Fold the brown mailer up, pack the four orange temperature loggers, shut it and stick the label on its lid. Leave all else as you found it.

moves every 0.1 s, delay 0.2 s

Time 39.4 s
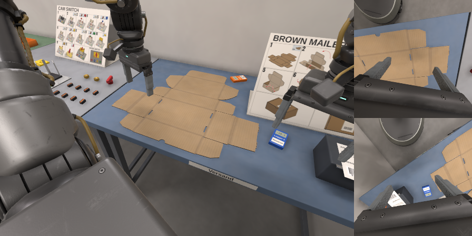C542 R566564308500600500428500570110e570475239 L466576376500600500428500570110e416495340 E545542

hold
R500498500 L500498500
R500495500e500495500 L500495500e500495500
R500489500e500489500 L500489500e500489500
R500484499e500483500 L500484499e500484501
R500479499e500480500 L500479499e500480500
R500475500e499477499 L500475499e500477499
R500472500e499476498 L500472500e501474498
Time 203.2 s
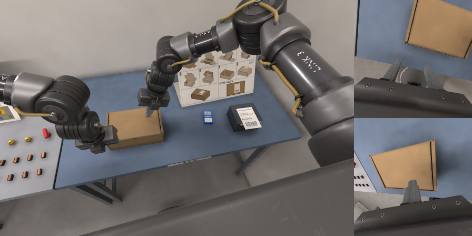C555 R469641351467594491591534523000e546545348 L439638315495598521597500524060e389541301 E486555

hold
hold
B497500496
B488500484
R501499499 B477501466
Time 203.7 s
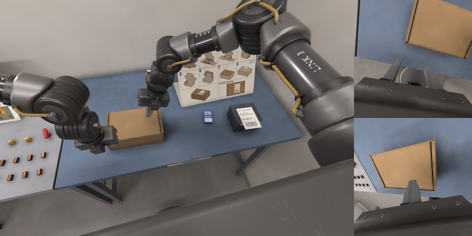C555 R469641351467594491591534523000e546545348 L438638314495598521597500524060e389541301 E486555

L503498498 B466502449
R505496496 B458502439
R505498497 L505497497 B453503435
R501499499 B453503434
R498500500500501500500 B457502440
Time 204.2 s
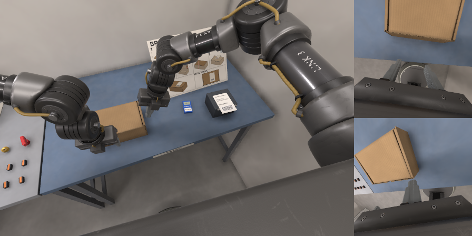C555 R469641351467594491591534523000e545545348 L438638315495598520597500524060e388541301 E486555

B465502453
B476501466
R498502502 L497502502 B488500483
hold
R496502502500499499500 L496502502
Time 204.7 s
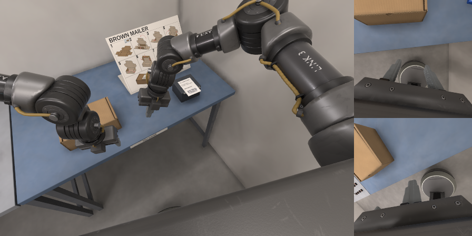C555 R469640352466594492591535523000e545545349 L438638315495598521597500524060e388541302 E486555

R497501501
hold
hold
L502499499
hold
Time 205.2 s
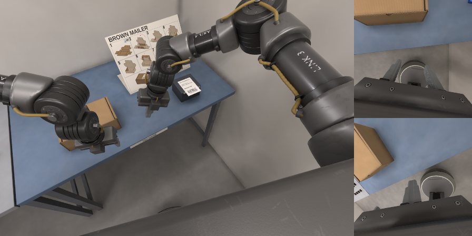C555 R469641351467594492591534524000e546545348 L438638314495598521597500524060e389541301 E486555

hold
hold
hold
R517491510502505505532
R534485523505510510500
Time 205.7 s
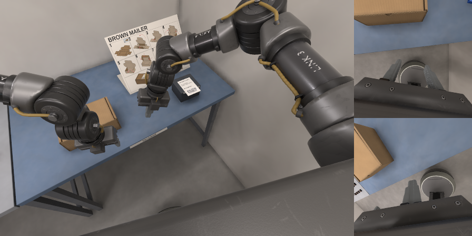C555 R469641351467594491591534523000e546545347 L438638314495598520597500524060e389541300 E486555

R547488534507517518500
R551497537507520523500
R553502537506521526500e597535482
R553502538506521528500e590539472
R552501537505519530500e579541465
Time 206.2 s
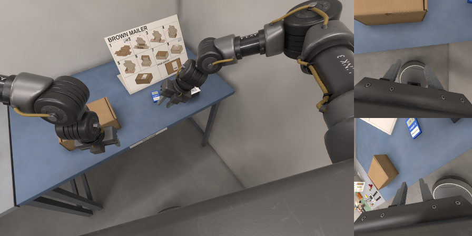C555 R489637366440579512580560504032e585553346 L438638314495598520597500524060e388541300 E486555

R553501538504518531500e566542461
R554500538502516532500e549543462
R556500537502513531500e535538466
R557502535502508522500
R553504532501504511500
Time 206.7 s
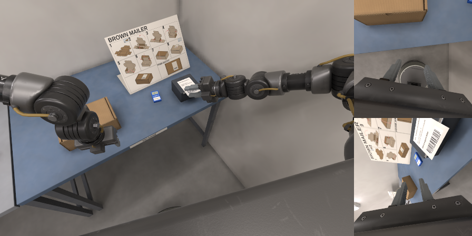C555 R516638386416540537538592488032e615572330 L438638314495598521597500524060e388541301 E486555

R534502521
R512501508
hold
hold
hold
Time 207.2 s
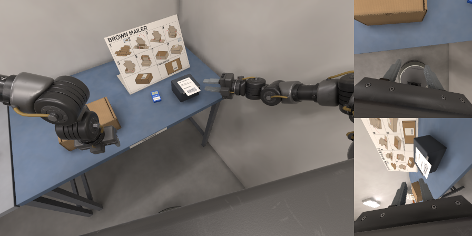C555 R530638395414531540528595487032e619576326 L438638314495598521597500524060e389541301 E486555

hold
R500500500500500501500
R500501500
hold
R500500501
hold
